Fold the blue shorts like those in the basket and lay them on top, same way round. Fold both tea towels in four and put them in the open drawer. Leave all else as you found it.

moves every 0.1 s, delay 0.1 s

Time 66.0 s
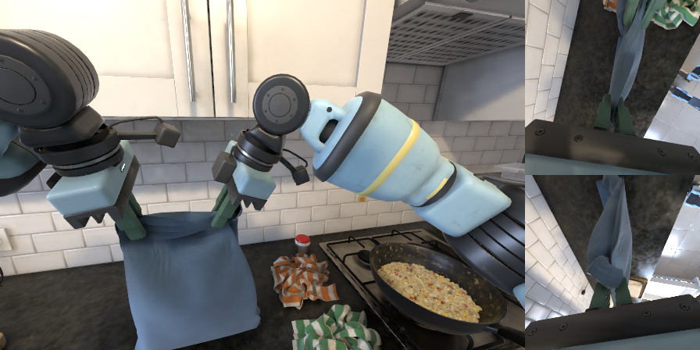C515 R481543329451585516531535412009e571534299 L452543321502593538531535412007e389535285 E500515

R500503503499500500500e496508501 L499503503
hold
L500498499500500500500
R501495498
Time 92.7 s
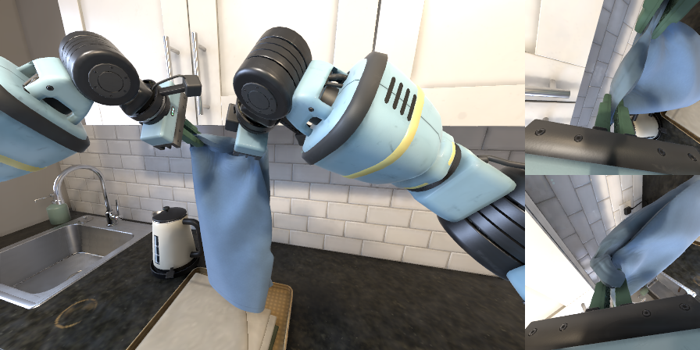C515 R491511357477544587485587452009e569527297 L464511366530550581499585448007e395528287 E500515

hold
hold
hold
R513499498501500502500e515501499 L513496498501500501500
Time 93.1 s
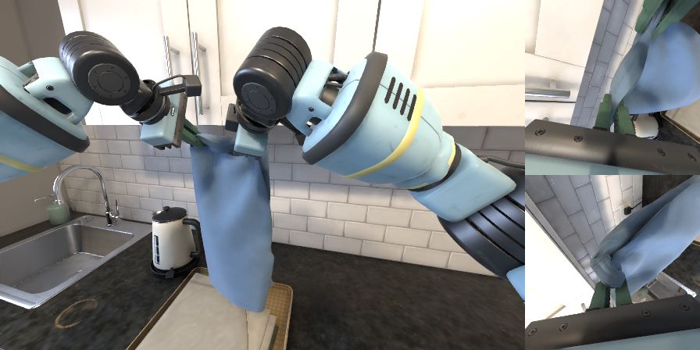C515 R491511357477544587485587452009e569527297 L464511366530550581499585448007e395528287 E500515

R525499496502500504500e528503498 L526492496502500504500
R531499495502500504500e531508498 L532490495502500505500
R530499495502500504500e529510498 L530491495502500505500
R525500495501500504500 L524494495502500505500
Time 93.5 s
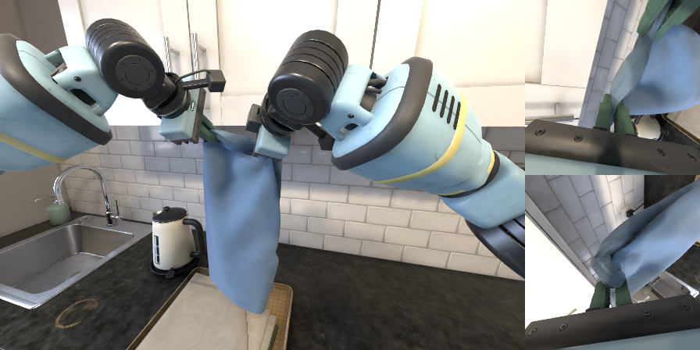C515 R503511356474540588480587454009e581530297 L475507364527550583493586450007e403523289 E500515

R521501495501500504500 L522496494502500505500
R520499494502500504500 L520494493502500504500
R520500494502500504500 L520496494502500504500
R517500495501500505500 L518497495502501505500
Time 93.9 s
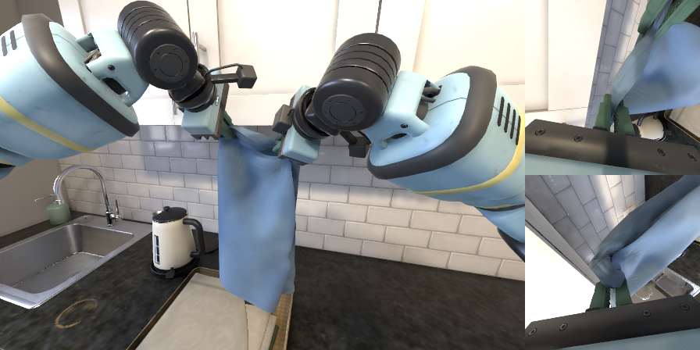C515 R512511353472537589475586456009e591534295 L485506361523550584487587452007e411519291 E500515

R514500496501500505500 L515498495502501505500
R511500496502500504500 L511499496502500505500
R508500496502500504500 L508499496502500505500
R506500497501500505500e504512501 L506498497502500505500
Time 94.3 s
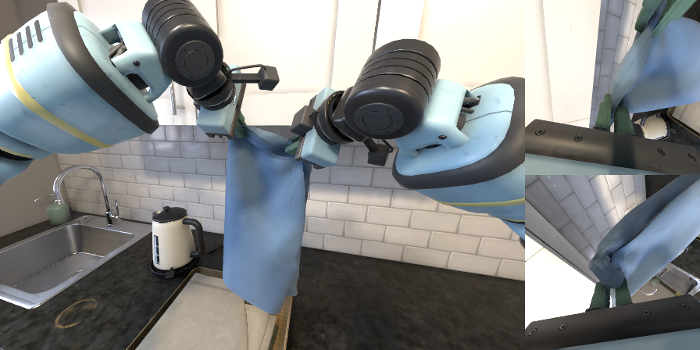C515 R517512351469534589469585457009e597537294 L490505359520549585480587454007e416516291 E500515

R504500499501501505500e501514503 L504499498502501504500
R500503499e497512504 L500501499501500503500
R498506499500500501500e495512505 L497505499499500502500
R495506497499499501500e494511505 L496506497499500501500
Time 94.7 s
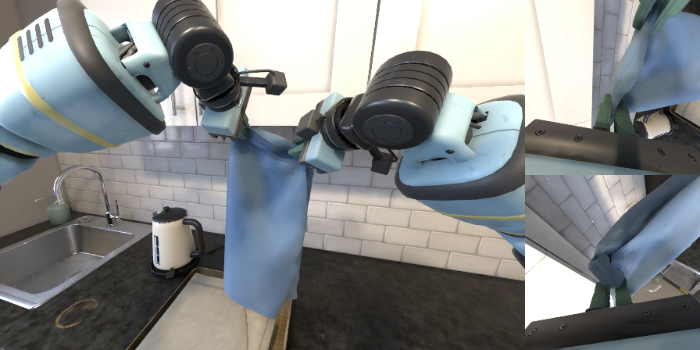C515 R518513351468532589465584458009e596543296 L491506359518550585475586455007e417516290 E500515

R494510495e493511505 L494509496498500500500
R493511494499500500500e491513506 L492511495
R492514494498500500500e488517507 L491513494499499501500
R489516493e485520507 L490516493499499501500
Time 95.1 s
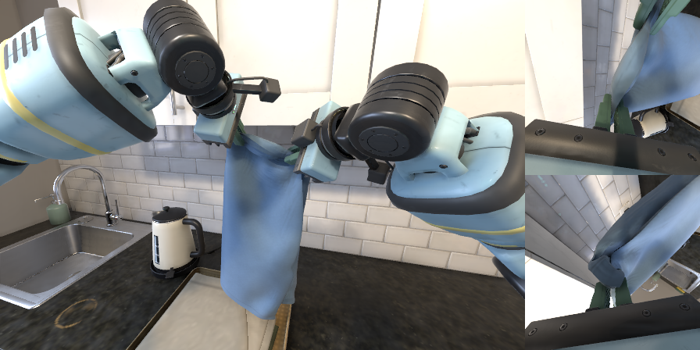C515 R515518348467534588465582455009e592549298 L487511357517552584475585453007e413518290 E500515

R489516493499500501500e485521507 L490516492499500500500
R488517493499500501500e483522506 L488518493498500500500
R488518492498500501500e483522506 L487518493498500501500
R488515491e486516503 L488516492499500501500
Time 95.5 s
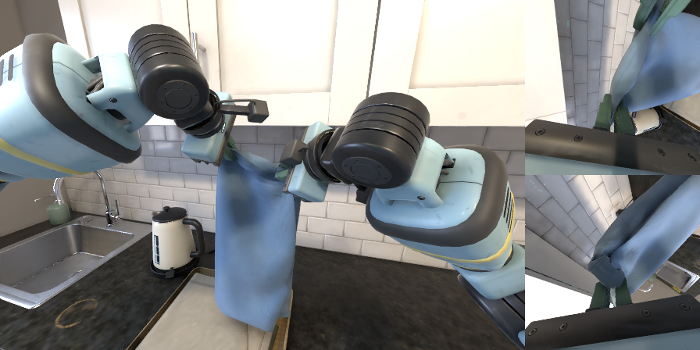C515 R510525345466535587465581453009e585558301 L483518353517553583475584451007e406521290 E500515

R488518493499500500500e491512502 L487519492498499501500
R487515493499500500500e492508502 L488515492
R488515493498499500500e487513502 L488516493498500501500
R488513493497498500500e483515502 L487514494497500500500
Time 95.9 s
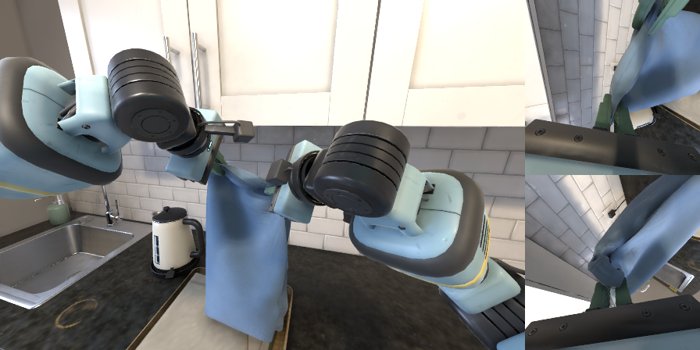C515 R504533342466538586465580451009e580564302 L477526350515556582475582449007e400525289 E500515

R488511494495498499500e484510502 L487513494495499499500
R487512494495498499500e487505502 L487514495494499499500
R487511494495497499500 L487513495495499500500
R486512494495497498500 L486514494495499500500
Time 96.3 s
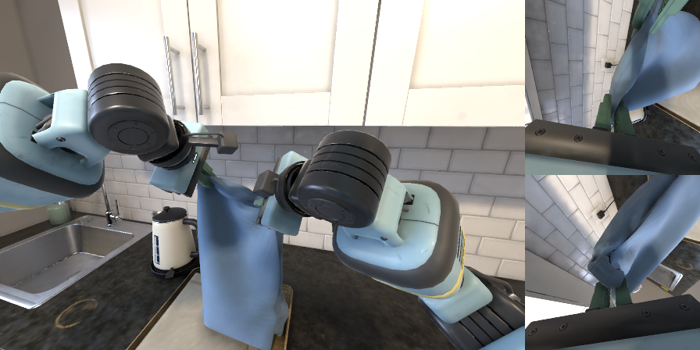C515 R499538340463544582468577444009e574567303 L471532348515562577476578442007e395528287 E500515

R485512494494497498500 L485513494494499499500
R484512494494497498500 L484513495494499499500e486504492
R484511494495497498500 L483513495495499500500
R484510494495497498500 L483512494495499500500
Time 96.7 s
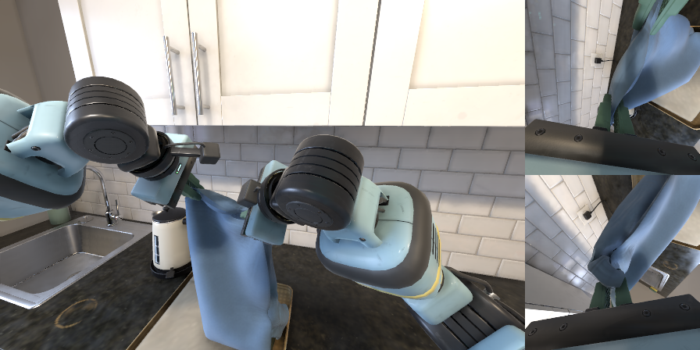C515 R492543337461552576473573437009e569567303 L465538346515567572478574436007e389531284 E500515

R484510495494497499500 L483513495494499499500
R483510495494497499500 L482513495494499499500
R484509495495497498500 L482512496495499499500
R490505496 L489507497497499500500
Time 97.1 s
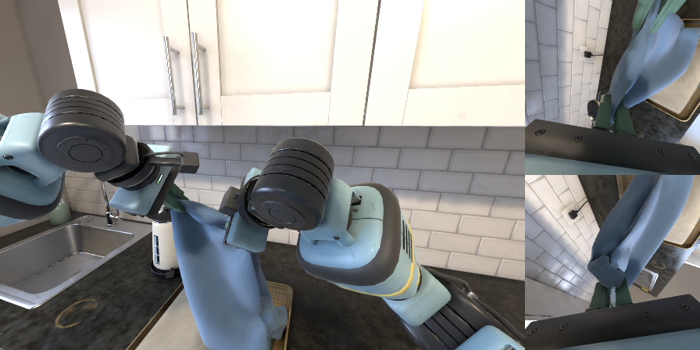C515 R485547335459559570478568430009e563568303 L457543344515573567480568430007e383535281 E500515

hold
hold
R501500500
hold
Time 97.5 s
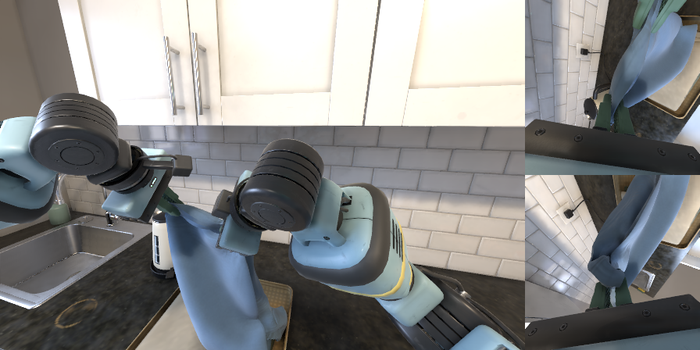C515 R484548335459559569478567430009e562568303 L456544343514574566480568429007e383535281 E500515

L499500500
L499500500
hold
hold
hold
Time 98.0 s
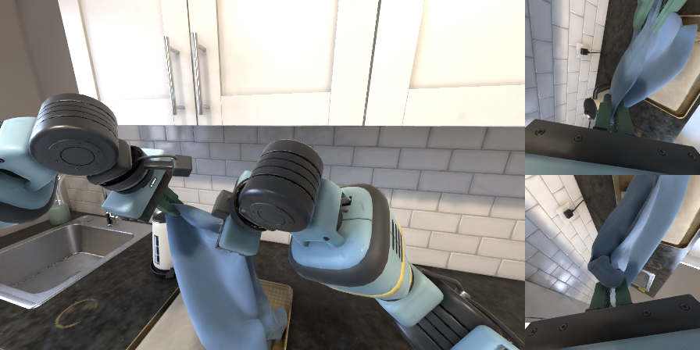C515 R484548335459559569478568430009e562568303 L456544343514574566480568429007e383535281 E500515

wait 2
R493504495497498500500e497499500 L492506495497500500500
R486509491494496500500 L485512491494501500500
R482511489493495500500 L481514489493501500500
R482511489493495500500 L482513489493500501500
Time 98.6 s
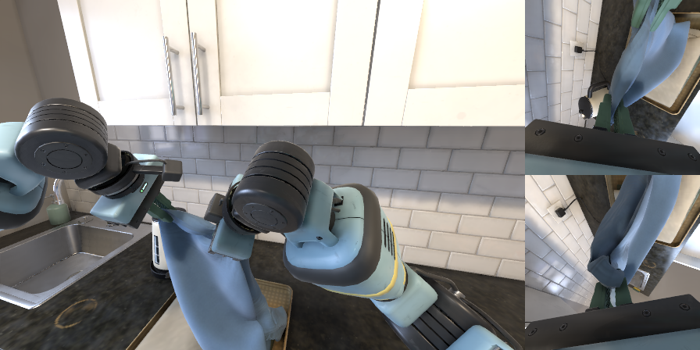C515 R479551332456564563482563424009e559569303 L451548340515578561479563425007e379537278 E500515

R484510489493495500500 L484512489493500501500
R486510490493495500500 L485512490493501501500
R487510490493495500500 L486512490493501500500
R487509490493495500500 L486512490493500500500
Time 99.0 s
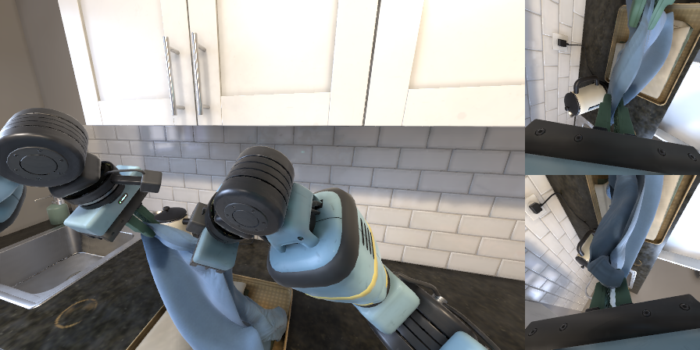C515 R472556328452570553487554417009e554571302 L444553336515584553478555419007e374540274 E500515

R488509490493495500500 L486511491493500501500
R488509490493495500500 L488511491493500501500
R490509491494495500500 L489510492493501501500
R490508492495496501500 L490510492494501501500
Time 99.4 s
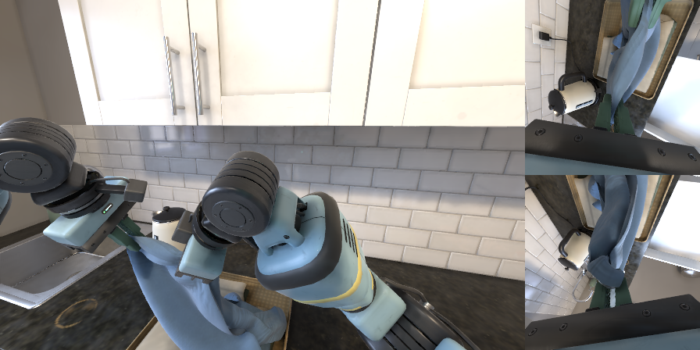C515 R467560324449575542493546411009e550573301 L439558332514589544477546414007e372542271 E500515

R491507492495496502500 L490509492495501500500
R491507492494496502500e497504499 L490509492496501500500
R492507492494496501500 L491509492495501501500
R492507492495496501500 L491509493495501501500
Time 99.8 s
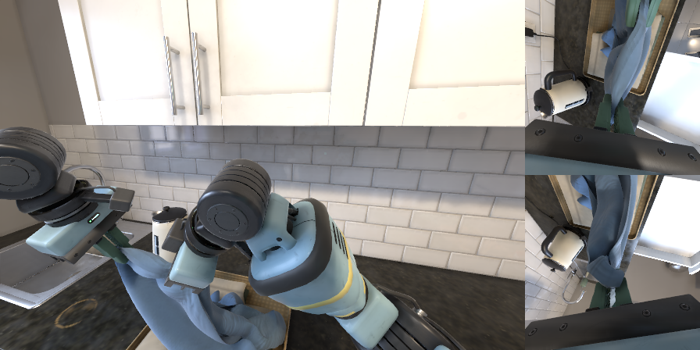C515 R463563320445576533498538408009e548575301 L435562328515592537475540412007e369544269 E500515

R493507492495496502500 L492508493495501501500
R493507493495496502500 L492508493495501501500e496500494
R494506493495496501500 L493507494495501501500
R495505494495496501500 L494506494496501501500
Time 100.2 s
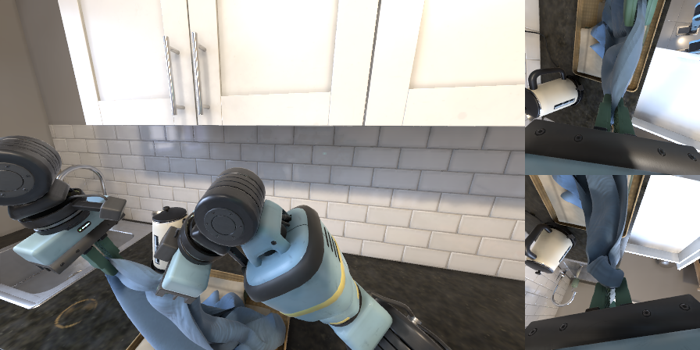C515 R460566317441577524502532405009e546579300 L432566326514594530473533409007e368545266 E500515

R498503496 L496504496497501500500
L498501499499500500500
hold
R501500500
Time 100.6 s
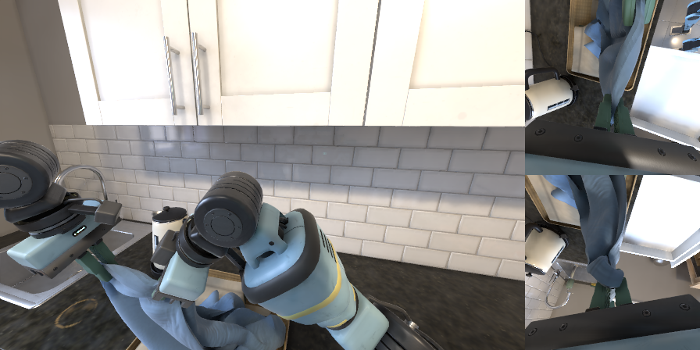C515 R459567316440577521504529404009e545580299 L431567325514595528473531409007e367546266 E500515

hold
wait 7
R505488504503501498500 L505487505503500499500
R510476508506503496500 L509475509506499498500
R512470509508504496500 L511470510508498498500
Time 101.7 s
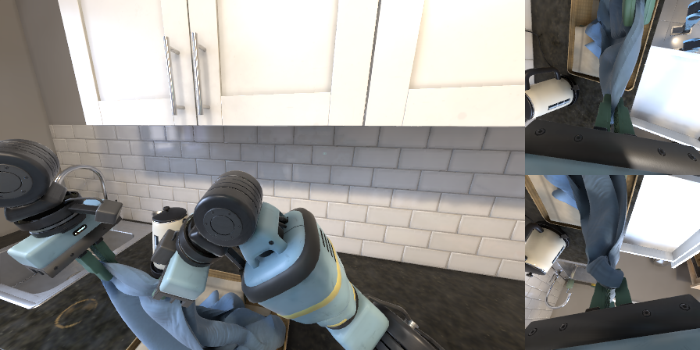C515 R460564318442578524503532405009e546575300 L432564326515594531473534410007e369544267 E500515

R512472509508504496500 L511471510508498497500
R512472509508504495500 L511471510508499497500
R511472509508504495500 L511472509508499497500
R511472509508504496500 L512472509508499497500e508486505
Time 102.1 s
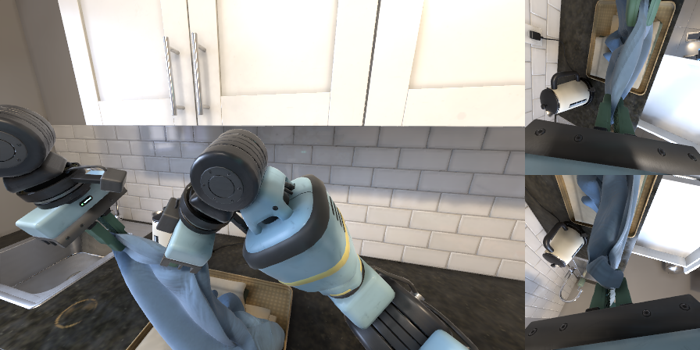C515 R465552322449578537500543410009e546564302 L437552330518589541477545414007e372540270 E500515

R512473509509504496500 L511472509507499498500
R512473508509504496500 L511472508508499498500
R511473508508504496500 L511472508508498497500
R511473508509504496500 L511473507508498496500
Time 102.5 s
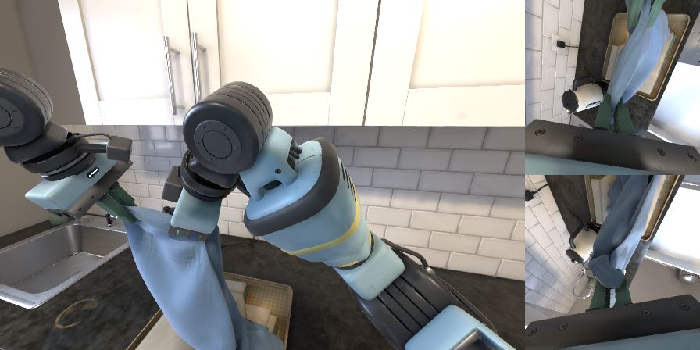C515 R470540325456575549497553416009e546553302 L442540334521583551480555419007e375535273 E500515

R511474507510503496500e507476499 L511473507509498496500
R511474507510503497500e508477499 L512474507509499496500
R511474507509503497500 L512474507509499496500
R511475507509503497500 L512475506509498496500
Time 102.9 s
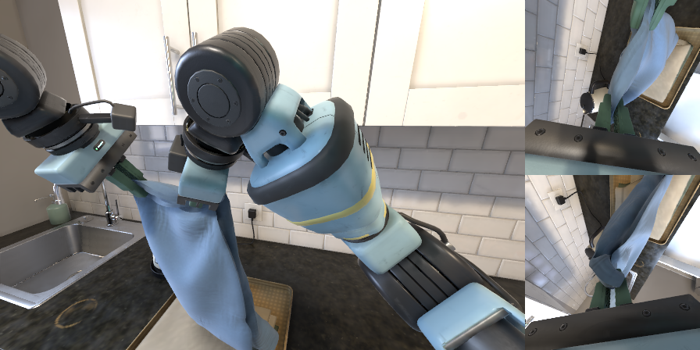C515 R475528328463570561497564424009e549543301 L447528337524575561486565426007e378531274 E500515

R511474506510504497500 L511474506509498495500
R512475506510504497500 L511475506509499495500e505490500
R511475506510503496500 L511475506509498496500
R511475505510503496500 L512475505509498496500
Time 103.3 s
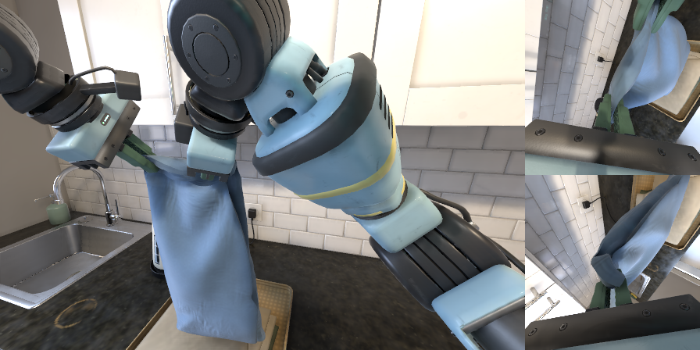C515 R480517331470563572496574433009e551535300 L452517339527565571492575434007e381527275 E500515

R511478505509503497500 L511478504508499496500
R507485503506502498500 L506486503505499497500
L502495501
R500500500501500500500 L500500500501500500500
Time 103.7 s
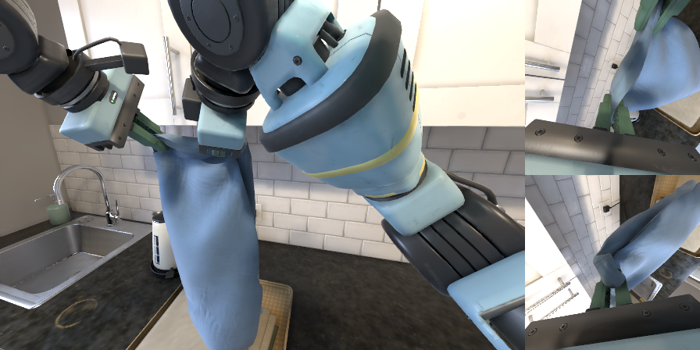C515 R483510333475556579497581441009e552531299 L455510341528557577497581441007e383525276 E500515

hold
L500500500
hold
hold
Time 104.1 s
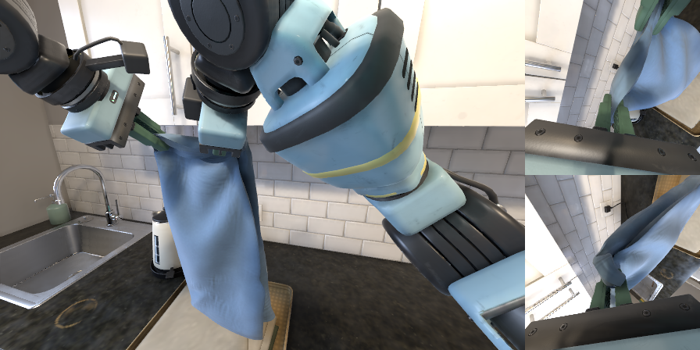C515 R483510333475556579497581442009e553532299 L455510341528557577497581442007e383525276 E500515

hold
L501500500
hold
hold
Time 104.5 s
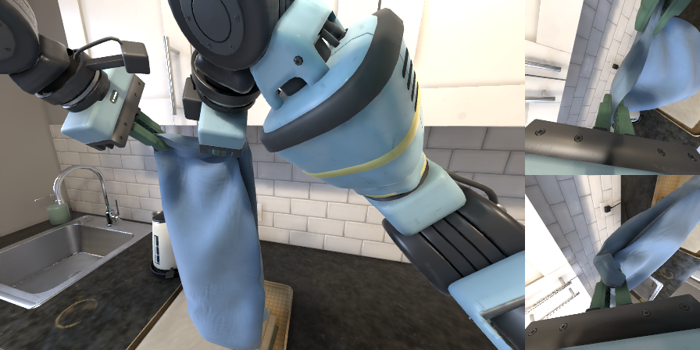C515 R483510333475556579497581442009e553532299 L456510341528557577497581442007e383525276 E500515

hold
hold
hold
hold
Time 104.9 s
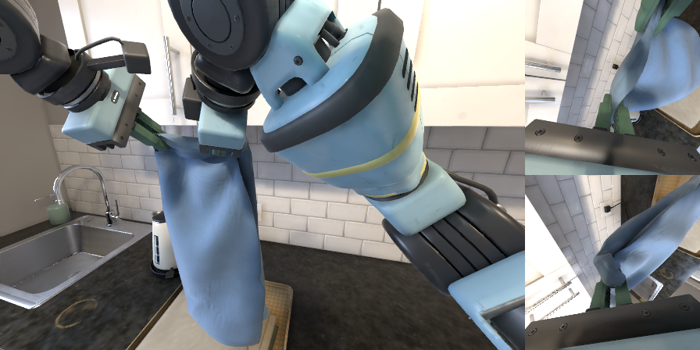C515 R483510333475556579497581442009e553532299 L456510341528557577497581441007e383525276 E500515

hold
hold
hold
hold
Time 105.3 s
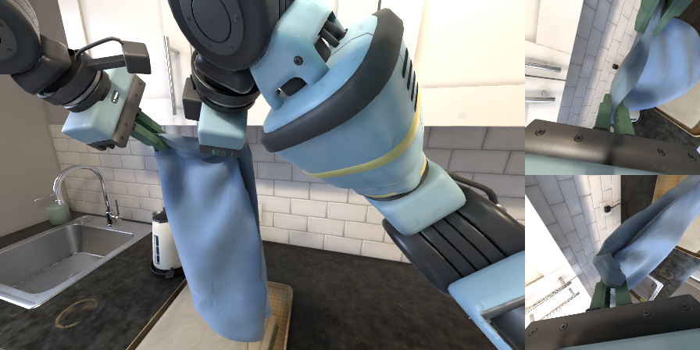C515 R483510333475556579497581442009e553532299 L456510341528557577497581441007e383525276 E500515

hold
hold
hold
hold
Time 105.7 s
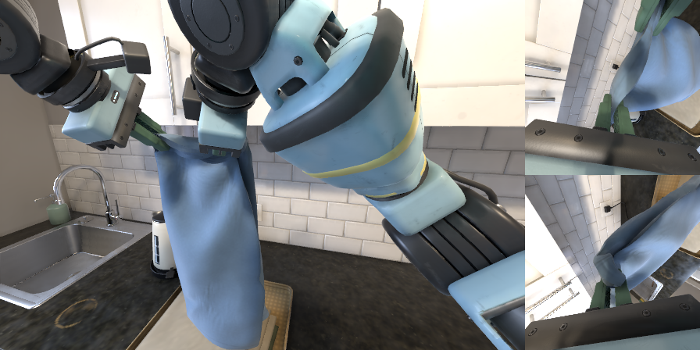C515 R483510333475556579497581442009e553532299 L456510341528557577497581441007e383525276 E500515

hold
hold
hold
hold
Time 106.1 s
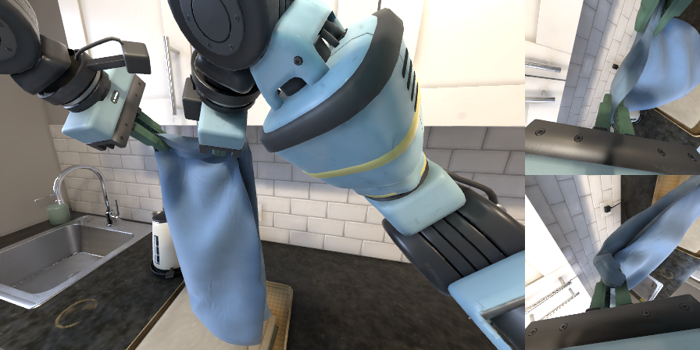C515 R483510333475556579497581442009e553532299 L456510341528557577497581441007e383525276 E500515

hold
hold
hold
hold
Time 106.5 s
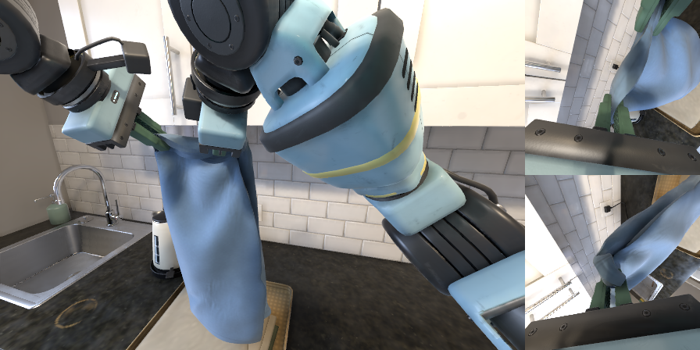C515 R483510333475556579497581442009e553532299 L456510341528557577497581441007e383525276 E500515

hold
hold
hold
hold
